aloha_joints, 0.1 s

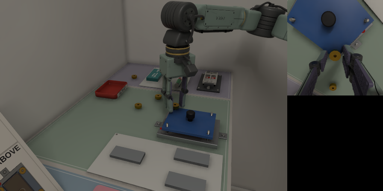R joints 57 96 -81 102 -83 97 -75, 726 -48 880, 0 0 -100, 86 51 0, 34. Torso joints 618. Camera 709 532 1204, 17 -87 -46, -98 -18 -3
[0.989, 1.668, -1.422, 1.773, -1.444, 1.693, -1.308, 0.28, 0.618]

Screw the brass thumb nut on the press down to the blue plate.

[0.986, 1.650, -1.408, 1.771, -1.457, 1.711, -1.838, 0.28, 0.618]
